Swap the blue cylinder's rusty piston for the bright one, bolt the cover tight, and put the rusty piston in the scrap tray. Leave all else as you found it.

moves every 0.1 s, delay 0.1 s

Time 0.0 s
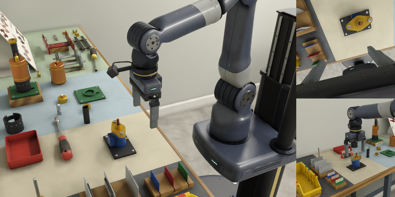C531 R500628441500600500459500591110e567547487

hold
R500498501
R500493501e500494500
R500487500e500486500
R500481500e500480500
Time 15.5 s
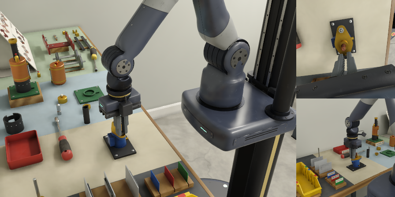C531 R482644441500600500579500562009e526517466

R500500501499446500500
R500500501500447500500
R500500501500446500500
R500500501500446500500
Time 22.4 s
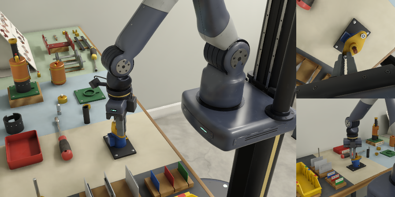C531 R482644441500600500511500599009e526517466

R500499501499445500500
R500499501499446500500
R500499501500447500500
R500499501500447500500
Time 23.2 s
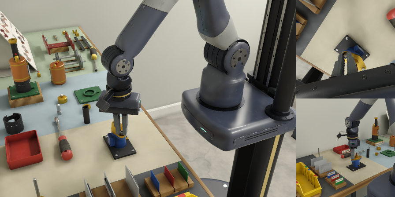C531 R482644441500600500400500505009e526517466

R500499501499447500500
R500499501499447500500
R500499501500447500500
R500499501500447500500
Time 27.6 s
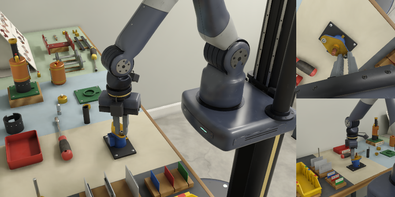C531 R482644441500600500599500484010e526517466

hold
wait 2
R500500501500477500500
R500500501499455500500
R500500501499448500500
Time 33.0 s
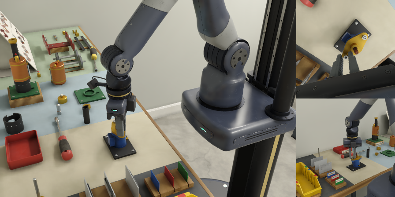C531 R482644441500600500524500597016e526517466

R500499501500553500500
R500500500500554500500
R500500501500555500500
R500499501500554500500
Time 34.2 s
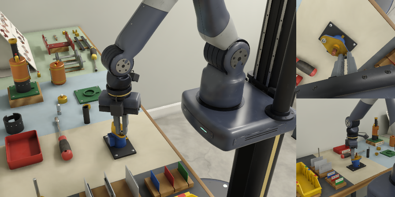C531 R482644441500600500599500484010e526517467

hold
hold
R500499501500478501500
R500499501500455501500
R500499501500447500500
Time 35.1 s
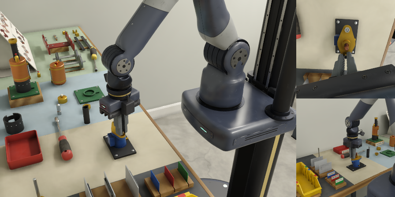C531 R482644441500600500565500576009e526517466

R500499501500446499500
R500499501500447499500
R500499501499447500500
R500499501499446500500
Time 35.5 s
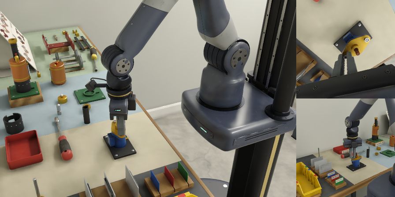C531 R482643441500600500490500599009e526517466

R500499501500446500500
R500499501500446500500
R500499501500447500500
R500499501500447500500
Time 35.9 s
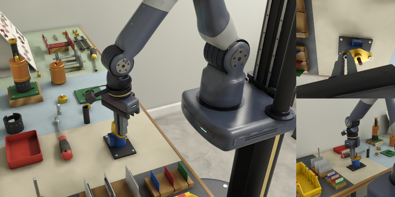C531 R482643441500600500421500562009e526517467

R500499501500446500500
R500499501500446500500
R500499501500446500500
R500499501500447500500
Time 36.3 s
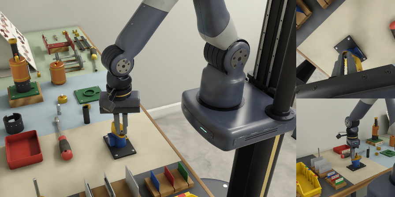C531 R482643441500600500401500485009e526517466

R500499501499447500500
R500499501499447500500
R500499501500447500500
R500499501500446500500
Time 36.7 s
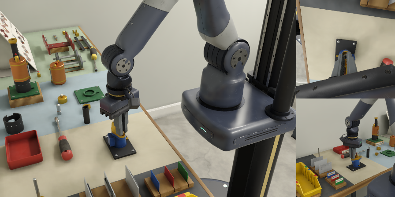C531 R482643441500600500442500419009e526517467

R500499501500446500500
R500499501500447500500
R500499501500450500510
R500499501500468500507
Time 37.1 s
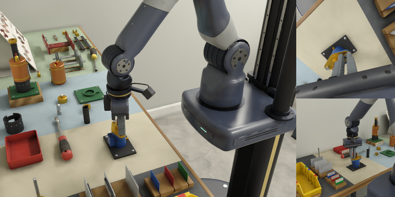C531 R482643441500600500517500402011e526517466

R500500501
hold
R500500501500504500500
R500499501500522500500
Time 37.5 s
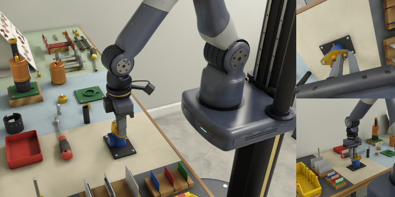C531 R482643441500600501535501406016e526517466

R501499501500542500500
R501500500500551500500
R500500500500554500500
R500500501500554500500
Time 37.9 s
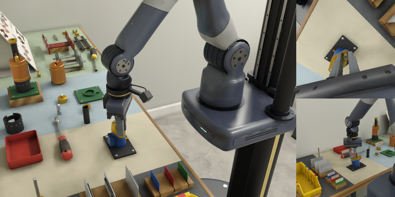C531 R482643441500600500475500403016e526517466

R501499501500554500500
R501499501500554500500
R500500500501554500500
R500500501501553500500
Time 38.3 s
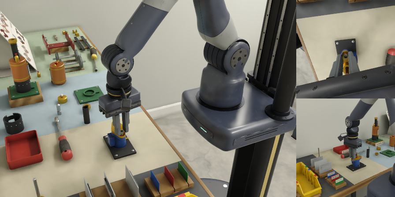C531 R482643441500600500412500452016e526517467

R500499501500553501500
R501499501500554501500
R501500500500553500500
R500500500500553500500
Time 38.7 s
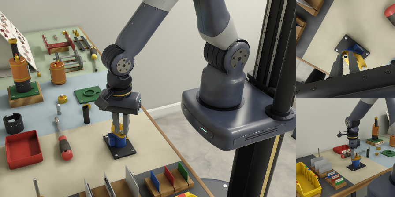C531 R482643441500600500405500530016e527517467

R500499501500553500500
R500499501500554500500
R500500501500554500500
R500500500500553500500
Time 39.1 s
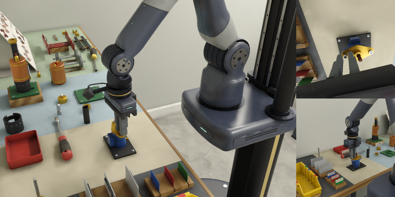C531 R482643441500600500455500589016e526517467

R500500500500554500500
R501499501500553500500
R501499501500553500500
R500499501500554500500
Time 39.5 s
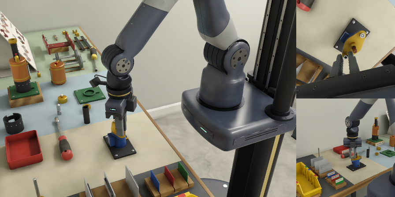C531 R482643441500600500533500594016e526517467

R500500501501554500500
R500500501501553500500
R501500500500554500500
R501499500500554501500
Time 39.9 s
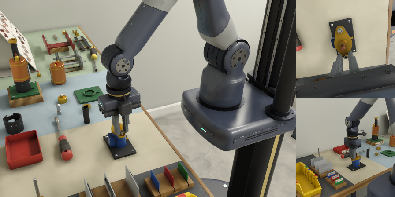C531 R482643441500600500591500541016e526517467

R500499501500549501500
R500500501500532500500
hold
hold
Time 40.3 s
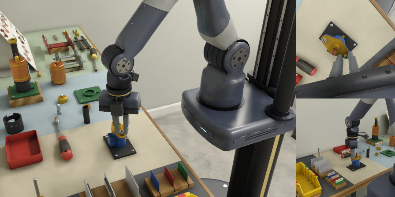C531 R482643441500600500599500484016e526517467

R500499500500500500484
hold
hold
hold
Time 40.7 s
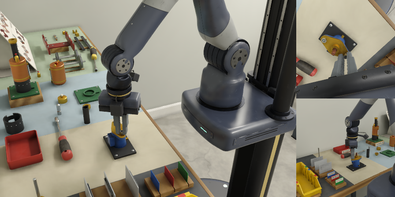C531 R482643441500600500599500484010e526517466

hold
hold
R500499501500478500500
R500499501500456500500
R500499501499448500500
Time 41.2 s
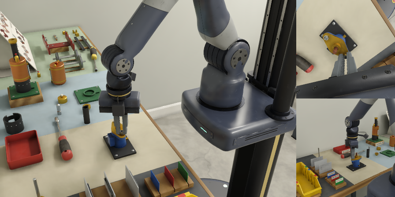C531 R482643441500600500600500506009e526517466

R500499501499449500500
R500499501500449500500
R500499501500447500500
R500499501499448500500
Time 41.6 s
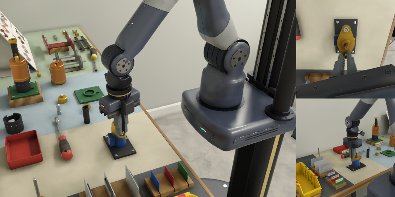C531 R482643441500600500567500575009e526517467

R500499501499449500500
R500499501500448500500
R500499501500448500500
R500499501500447500500
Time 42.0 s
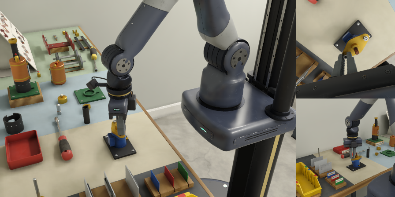C531 R482643441500600500495500600009e526517467

R500499501500448500500
R500499501500448500500
R500499501500449500500
R500499501500448500500
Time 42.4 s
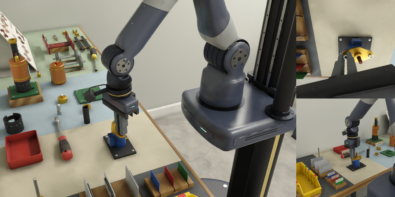C531 R482643441500600500427500568009e526517467

R500499501499447500500
R500499501499448500500
R500499501500449500500
R500499501500448500500
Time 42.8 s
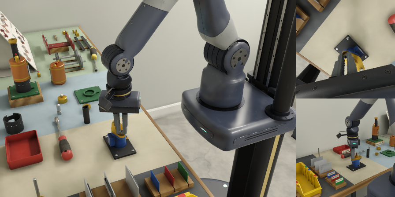C531 R482643441500600500400500497009e526517467

R500499501500448500500
R500499501500448500500
R500499501500448500500
R500499501500448500500
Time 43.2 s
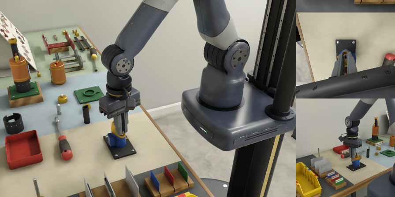C531 R482643441500600500432500427009e526517467

R500499501500452500500
R500498501500469500500
R500497501
hold
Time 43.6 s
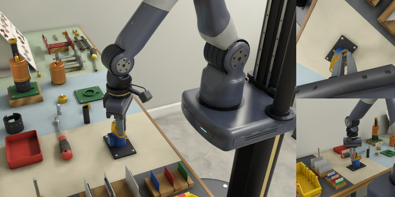C531 R482643441500600501481501402009e527517467

hold
hold
R501496501
R502491500500504500500
R505485498500522500500
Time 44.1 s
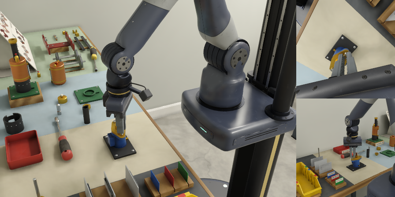C531 R482641441500600501480501402009e527516467

R510481496500541500500
R517485494500551500500
R523493492500552500500
R525500490500553500500
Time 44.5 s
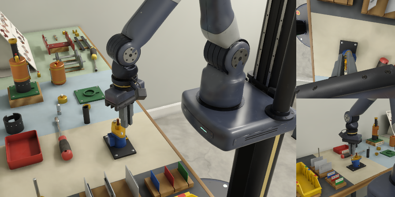C531 R488635439500600500428500430009e534513469

R525504490500554500500
R522510491500553500500
R519516493500554500500
R512522495500554500500
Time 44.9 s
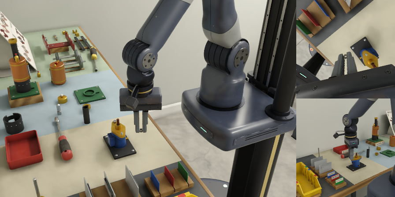C531 R498638434500600501400500503009e538512468

R507526498499553500500
R503527499499554500500
R501527500500550500500
R501528501500538500500
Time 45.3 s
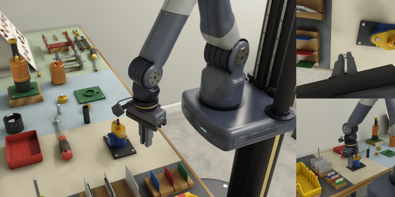C531 R501649433500600500432500574009e533516461

R501528501500525500500
R500522501500513500500
R499515501
R500508501
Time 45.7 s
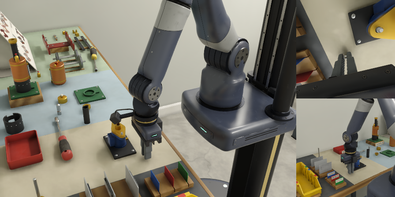C531 R501660433501600500459500591009e524522454

hold
hold
hold
R500499501500500500510
R500499501500500500509
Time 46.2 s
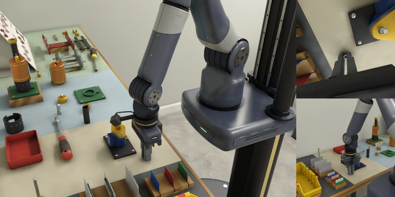C531 R501662433500600500459500591009e523524453

hold
hold
hold
hold
R500483500500504501500
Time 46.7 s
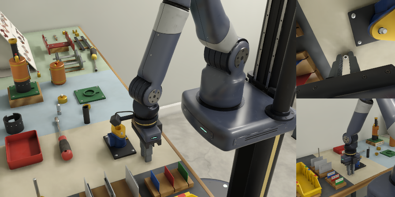C531 R501662433500600500459500591018e523524453

R500466500500511501497
R501461501500527500500
R500465501500543500500
R498466502500552500500
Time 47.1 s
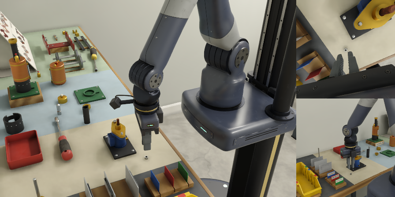C531 R501649433500600500487500599015e531517460

R497466504500554500500
R492470509500553500500
R486474513500552500500
R481481518500553500500
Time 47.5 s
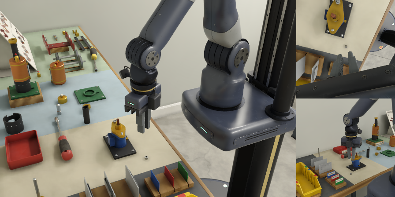C531 R498635436500600500562500579015e540512469

R478487521500554500500
R476494522500552500500
R475498523501553500500
R475500523501552500500
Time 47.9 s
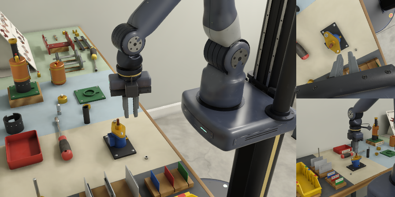C531 R488630445500600499599500511015e540511474

R476502524501553500500
R479508521500552501500
R482516517500551501500
R488524511501542500500
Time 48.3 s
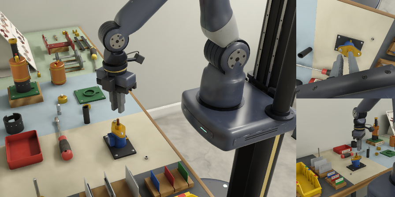C531 R478633454500600500577500437015e534512475

R495528505501531500500
R500523501500517501500
R501516501
R501508501500500500500
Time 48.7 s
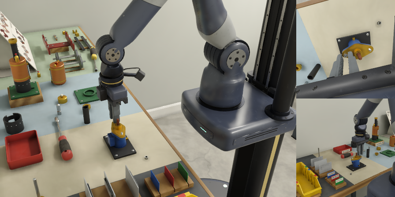C531 R476643456500600500547500412015e524517474

hold
R500500500
hold
R500500500500500500485
hold
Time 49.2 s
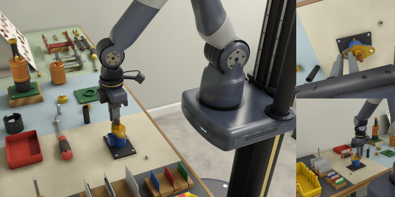C531 R476644456500600500548500412015e523518473

hold
R501499501
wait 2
R501499501500478500500
R501499501500456500500
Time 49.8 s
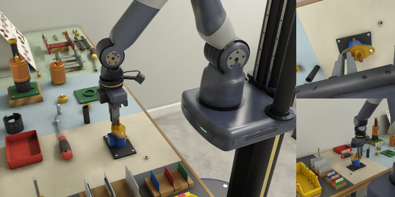C531 R476645456500600500548500412009e523518473

R501499501500447500500
R501499501500447500500
R501499501499446500500
R501499501499447500500
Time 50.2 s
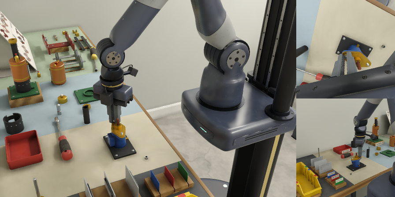C531 R476644456500600500594500466009e523518473

R501499501500448500500
R501499501500448500500
R501499501500446499500
R501499501500447499500
